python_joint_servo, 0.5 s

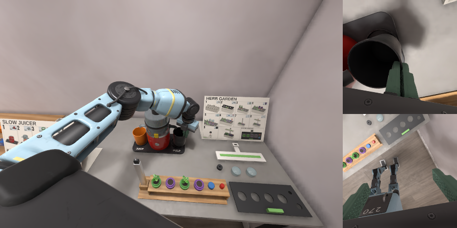R joints 0 140 48 101 -38 98 -137, 348 -256 1346, 0 0 -100, 0 -100 0, 110. L joints 107 13 -121 60 107 -66 33, 591 141 902, 1 3 -100, -17 -99 -3, 3. Torso joints 487. Base. Head 23 38. Camera 132 35 1423, 72 31 -61, 40 -92 0
right.servo_j([0.004, 2.446, 0.831, 1.757, -0.655, 1.718, -2.389])
right.gripper.move(0.110)
left.servo_j([1.874, 0.229, -2.113, 1.041, 1.873, -1.158, 0.570])
left.gripper.move(0.003)
torso.move(0.487)
base.move(0.000, 0.000, 0.000)
head.move(0.409, 0.662)

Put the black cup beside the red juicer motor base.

right.servo_j([0.003, 2.446, 0.830, 1.758, -0.656, 1.717, -2.389])
left.servo_j([1.878, 0.239, -2.124, 1.052, 1.877, -1.152, 0.566])
left.gripper.move(0.000)
